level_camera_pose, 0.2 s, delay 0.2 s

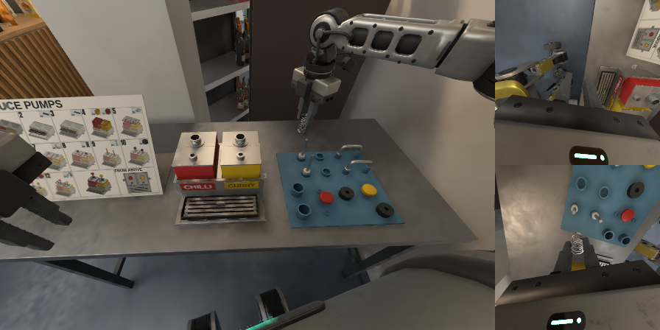R 166 303 450, 1 100 0, 54 0 -84, 21. L -261 236 93, 0 100 0, 10 0 100, 22. Base. Head -17 49. Camera 1267, 0 75 66, 100 0 0
R542576362501600500554500416021 L435559273500600500510500600022 B500500500 E500500

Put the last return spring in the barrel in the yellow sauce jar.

R514566356500600500554500416000
